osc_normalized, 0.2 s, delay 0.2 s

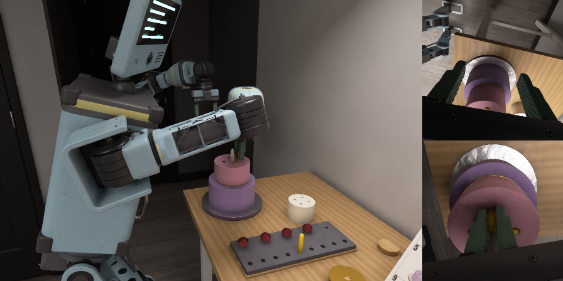R 465 40 1061, 0 0 -100, 22 -98 0, 11. L 403 287 1155, 0 -16 -99, 100 0 0, 70. Base. Camera 72 -913 1478, 27 91 -33, 96 -29 -1

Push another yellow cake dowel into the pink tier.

[0.003, 0.002, -0.002, 0.000, 0.000, 0.000, 0.60, 0.000, 0.000, 0.000, 0.000, 0.000, 0.000, -0.27, 0.000, 0.000, 0.000]
